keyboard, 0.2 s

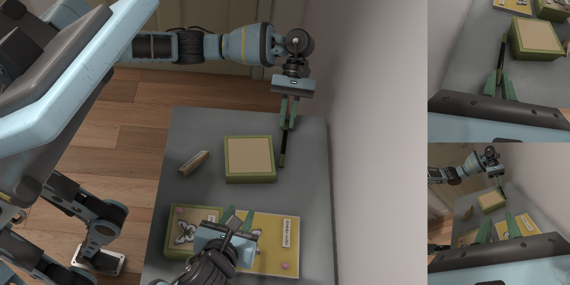R 57 874 456, 32 42 85, 94 -7 -32, 30. L 197 1007 793, -14 65 -75, -98 0 19, 13. Base. Camera 1027, 0 81 59, 100 0 0

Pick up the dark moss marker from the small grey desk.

L> a3 r21 s7 k1 j1 x6
